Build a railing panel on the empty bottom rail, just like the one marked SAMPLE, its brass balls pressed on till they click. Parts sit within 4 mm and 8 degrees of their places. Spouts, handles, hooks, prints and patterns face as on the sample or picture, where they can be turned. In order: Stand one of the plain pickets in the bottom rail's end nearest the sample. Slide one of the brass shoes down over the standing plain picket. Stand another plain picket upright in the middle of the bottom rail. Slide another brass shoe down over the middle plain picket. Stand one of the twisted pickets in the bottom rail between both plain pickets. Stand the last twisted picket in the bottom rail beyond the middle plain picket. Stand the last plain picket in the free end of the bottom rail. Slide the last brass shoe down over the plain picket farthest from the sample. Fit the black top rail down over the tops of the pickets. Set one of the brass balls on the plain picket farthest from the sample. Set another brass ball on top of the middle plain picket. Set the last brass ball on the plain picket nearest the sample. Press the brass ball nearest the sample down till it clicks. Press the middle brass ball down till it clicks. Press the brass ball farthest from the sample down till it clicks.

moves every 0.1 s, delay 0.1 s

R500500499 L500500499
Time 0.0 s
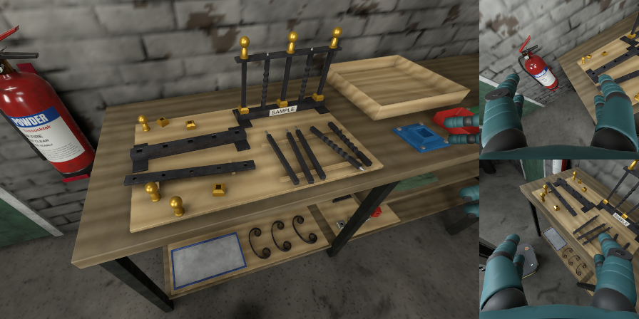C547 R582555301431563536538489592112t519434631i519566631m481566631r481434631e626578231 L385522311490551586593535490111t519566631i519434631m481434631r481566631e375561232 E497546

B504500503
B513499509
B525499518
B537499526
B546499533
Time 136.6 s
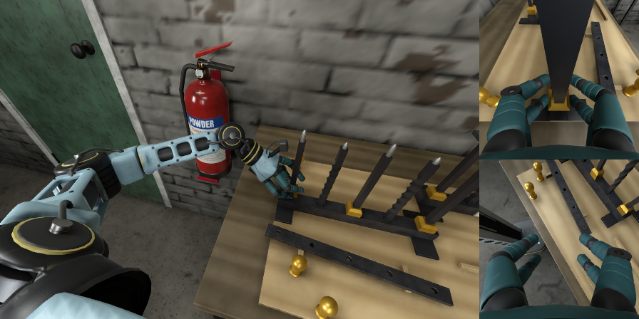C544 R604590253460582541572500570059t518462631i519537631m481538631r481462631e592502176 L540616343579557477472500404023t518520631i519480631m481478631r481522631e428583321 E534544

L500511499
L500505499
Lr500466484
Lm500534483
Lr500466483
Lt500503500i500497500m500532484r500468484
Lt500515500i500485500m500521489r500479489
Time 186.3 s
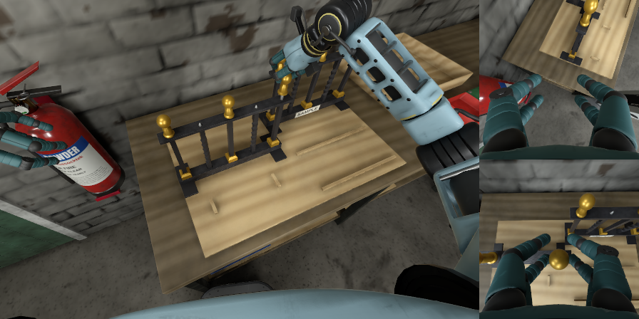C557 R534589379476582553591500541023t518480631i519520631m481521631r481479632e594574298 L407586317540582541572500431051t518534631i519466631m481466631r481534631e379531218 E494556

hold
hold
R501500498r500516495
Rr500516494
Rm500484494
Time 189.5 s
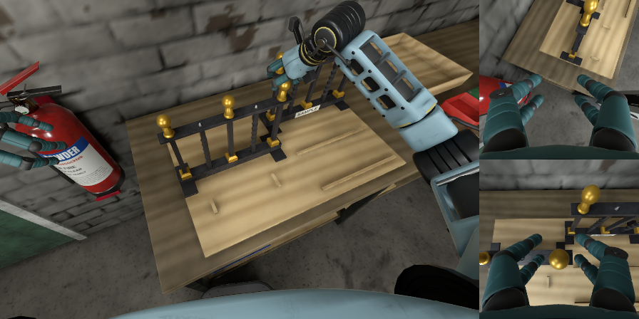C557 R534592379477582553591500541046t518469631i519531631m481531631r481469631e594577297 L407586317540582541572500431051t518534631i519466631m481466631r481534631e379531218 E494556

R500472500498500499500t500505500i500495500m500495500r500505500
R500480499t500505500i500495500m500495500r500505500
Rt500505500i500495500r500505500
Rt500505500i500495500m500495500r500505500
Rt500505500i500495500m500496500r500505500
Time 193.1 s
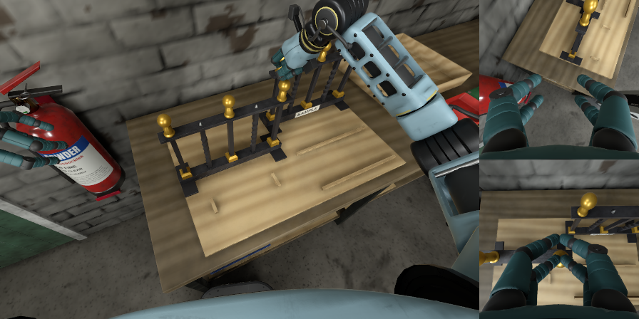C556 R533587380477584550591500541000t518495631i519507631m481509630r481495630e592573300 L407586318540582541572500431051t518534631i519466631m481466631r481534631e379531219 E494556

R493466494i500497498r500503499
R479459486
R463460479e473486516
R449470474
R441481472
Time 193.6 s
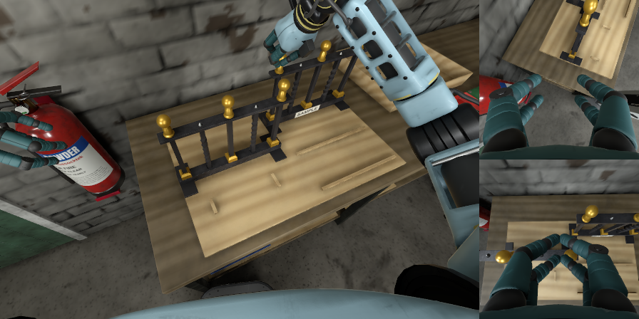C557 R525575376477583550591501541000t518495630i519508630m481509630r481495630e588568303 L407586317540582542572500431051t518534631i519466631m481466631r481534631e379530218 E494556

R437495470
R438506470500500500500
R446519473
R457527477
R472530484
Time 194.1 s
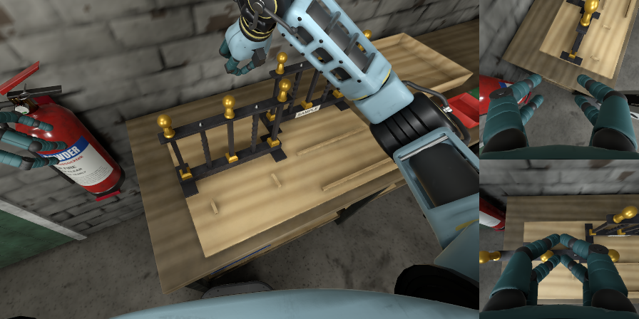C557 R501575365478583551592500540000t518495630i519508630m481509630r481495630e574567308 L407586317540582541572500431051t518534631i519466631m481466631r481534631e379531218 E494556

R485528491
R495519496e496511497
Re497507498
R501503498
hold
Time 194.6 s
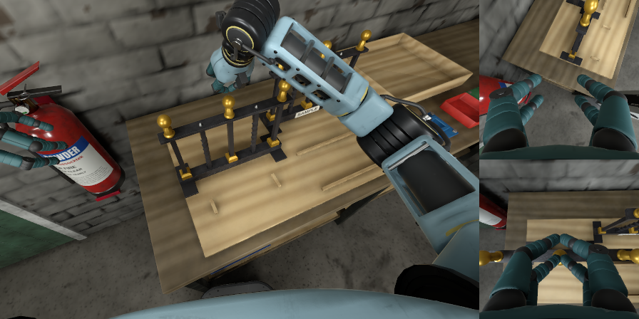C557 R495584362477583550591500540000t518495630i519508630m481509630r481495630e570572307 L407586317540582541572500431051t518534631i519466631m481466631r481534631e379531218 E494556

hold
hold
R501504499500500499500 L502499499
R501508499
R501511499
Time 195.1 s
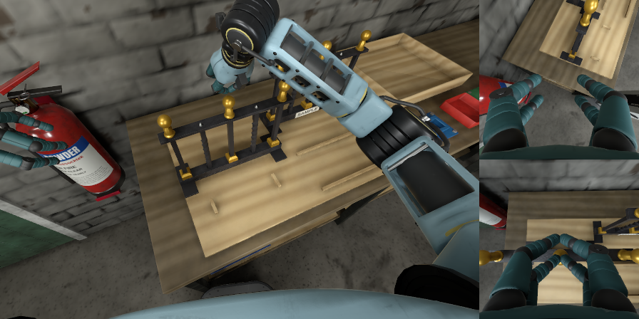C557 R495585362478583550591500541000t518495630i519508630m481509630r481495630e570573307 L407586317540582541572500431051t518534631i519466631m481466631r481534631e379531218 E494556

R501510499
R501509500
R501507500
R501509500
R501510501499500500500
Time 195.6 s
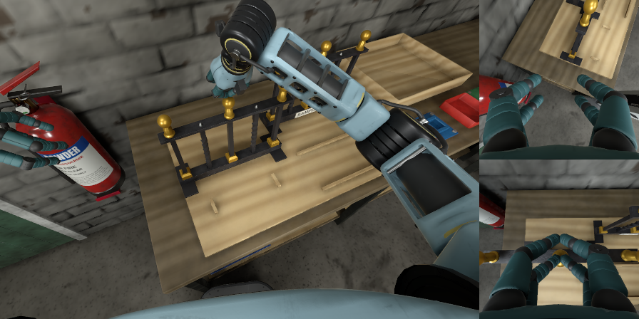C556 R494588363478583551591500541000t518495630i519508630m481509630r481495630e570574307 L407586317540582542572500431051t518534631i519466631m481466631r481534631e379531219 E494556

R501512501
R501514502
hold
hold
hold
R501509502
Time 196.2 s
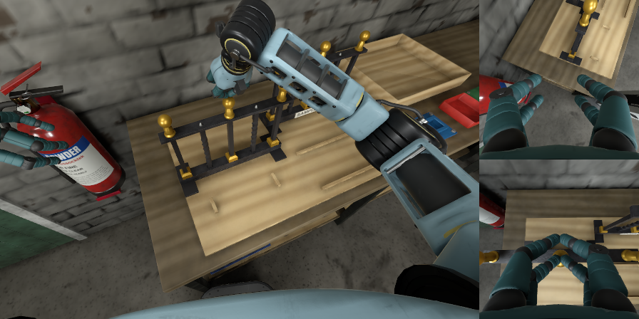C556 R494588363478584550591500541000t518495630i519508630m481509629r481495629e570574308 L407586318540582542572500431051t518534631i519466631m481466631r481534631e379531220 E494556

R502504501
R502498500
R501490499500499500500
R499477498501496501500
R493464494501492501500
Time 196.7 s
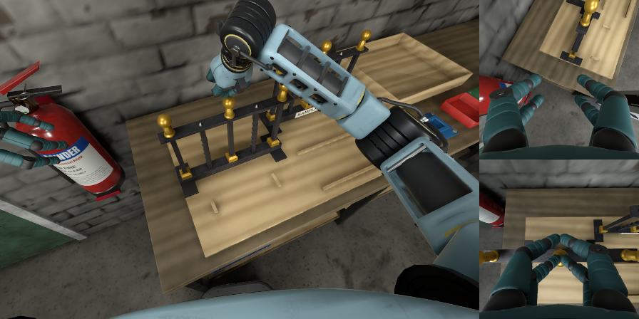C557 R494586362478584549591500542000t518495630i519508630m481509630r481495630e570572306 L407586317540582541572499431051t518534631i519466631m481466631r481534631e379531218 E494556

R479459486501487501500e482482507
R463461479501484500500e471481507
R449471474501482500500e463484505
R440482471500482500500e459485503
R437496470500482501500e459493499
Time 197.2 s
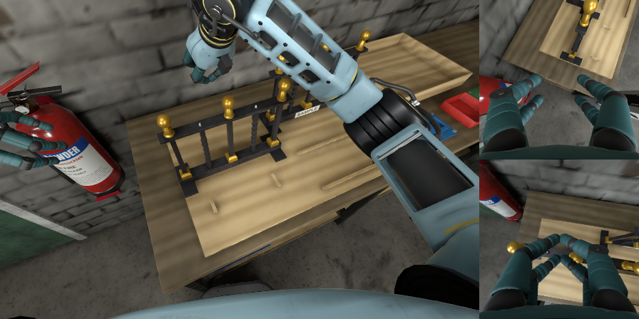C557 R481573356469584545582499558000t518495630i519508630m481509630r481495630e562566309 L407586317540582541572500431051t518534631i519466631m481466631r481534631e379531218 E494556

R438506470500482501500
R446518473501482501500
R456527477501482501500
R472530484500485501500
R485528491500489501500
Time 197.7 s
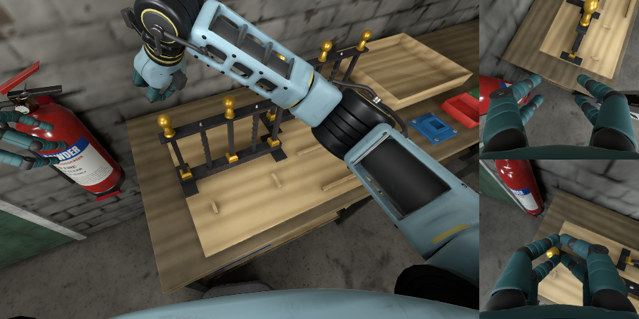C557 R457579345458584535563499578000t518495630i519508630m481509630r481495630e547566308 L407586317540582541572500431051t518534631i519466631m481466631r481534631e380531218 E494556

R495519496500494501500
hold
hold
hold
hold
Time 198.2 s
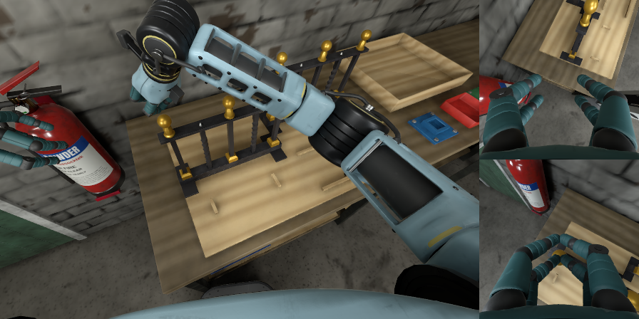C557 R455584344455583533559500581000t518495630i519508630m481509630r481495630e548568307 L407586317540582541572500431051t518534631i519466631m481466631r481534631e379531218 E494556

R501505498
R501509498500500501500
R501511498
R501510499
R501509499
R500508499
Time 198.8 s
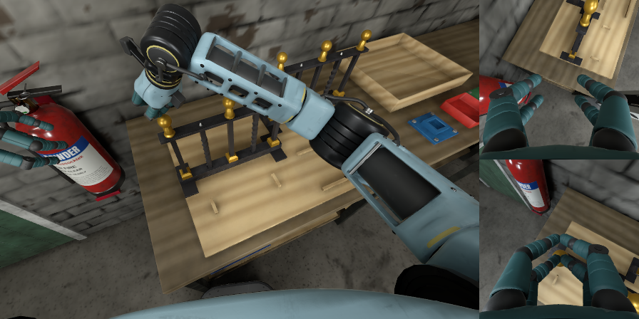C557 R455587344455583533559500581000t518495630i519508630m481509630r481495630e548570307 L407586317540582541572500431051t518534631i519466631m481466631r481534631e379531218 E494556

R500509499
R500511500
R500513501
R499514502
R499515502
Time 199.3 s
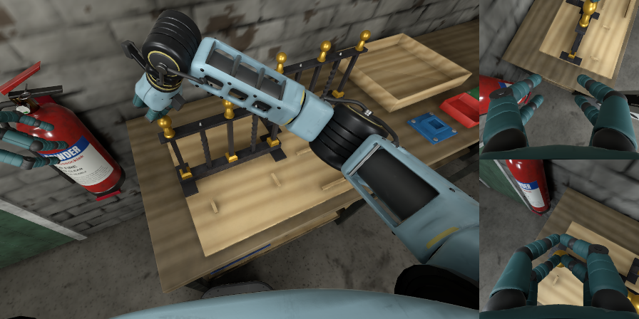C556 R454588345454583533559500581000t518495630i519508630m481509630r481496629e548571308 L407586318540582542572500431051t518534631i519466631m481466631r481534631e379531220 E494556

hold
hold
hold
R501510502t500499500i500499500m500499501r500500501
R502504502t500485502i500513502m500512503r500486503
R502497502t500470502i500530502m500527503r500469503e500502499
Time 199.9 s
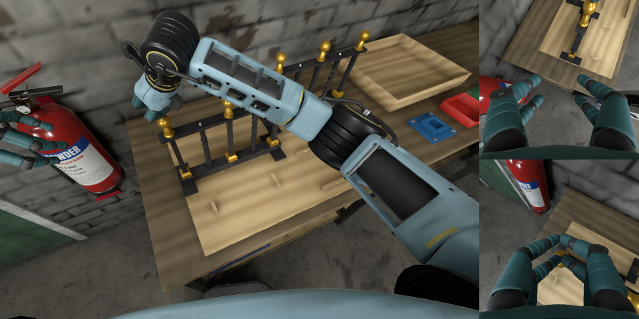C556 R454588345455583533559500581000t518494631i519508630m481510629r481496629e547570308 L407586318540582542572500431051t518534631i519466631m481466631r481534631e379531220 E494556

R502488500t500468501i500535501m500533502r500463502
R504472494t500474499i500527499m500530500r500471500
R508458485m500516499
R515454468i500506499m500506499r500493499
R522457454t500498499
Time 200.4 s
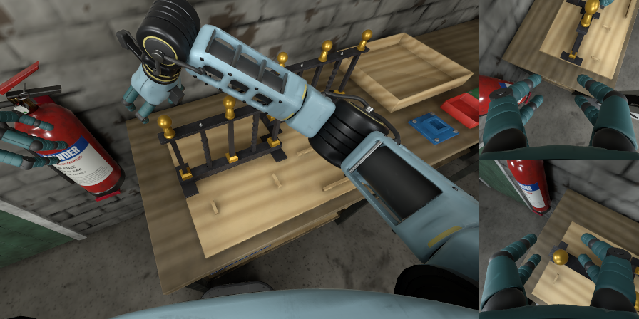C557 R456581342455583533559500581068t518458632i519542632m481542631r481460632e548568307 L407586317540582541572499431051t518534631i519466631m481466631r481534631e380530218 E494556

R527467443e511500502
R529476441t500501500i500499500e514498503
R525485448e515493504
R520491460e515487505
R512496474e511489504
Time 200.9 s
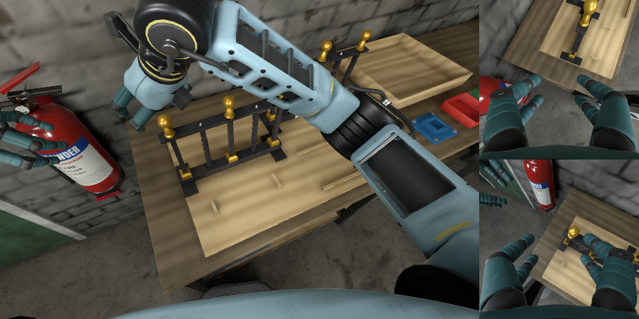C557 R465567321454582534559500581070t518457631i519543631m481543631r481457631e554564309 L407586317540582541572500431051t518534631i519466631m481466631r481534631e379531218 E494556

hold
hold
hold
hold
R502500499
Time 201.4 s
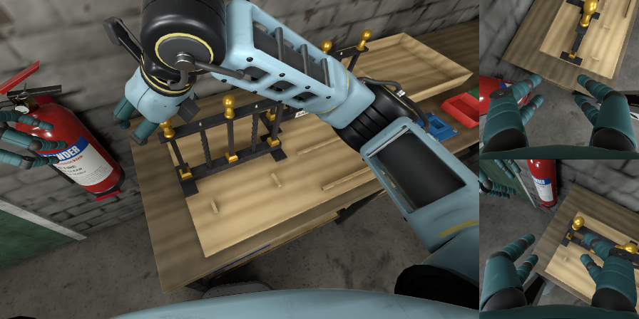C557 R467567316455583533559500581070t518457631i519543631m481543631r481457631e556562310 L407586317540582541572500431051t518534631i519466631m481466631r481534631e379531218 E494556

hold
hold
R502500498
R502500498
hold
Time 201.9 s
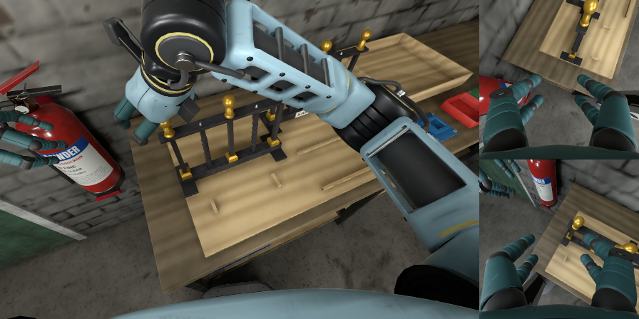C557 R467567316455583533559500581070t518457631i519543631m481543631r481457631e556562310 L407586317540582541572500431051t518534631i519466631m481466631r481534631e379531218 E494556

hold
hold
hold
hold
hold
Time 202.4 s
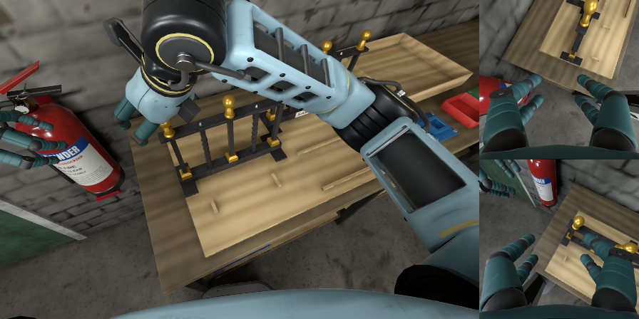C557 R467567316455583533559500581070t518457631i519543631m481543631r481457631e556562310 L407586317540582541572500431051t518534631i519466631m481466631r481534631e379531218 E494556

done
